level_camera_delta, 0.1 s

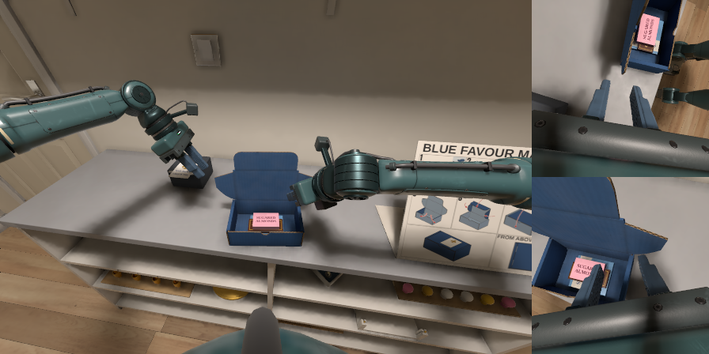R 91 346 372, -24 75 62, 92 -4 39, 50. L -174 311 429, 49 87 -1, -1 -1 -100, 30. Base. Camera 486, 0 62 79, 100 0 0

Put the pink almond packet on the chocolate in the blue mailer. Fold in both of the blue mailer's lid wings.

R544486503496471496480 L500500500 B500500500
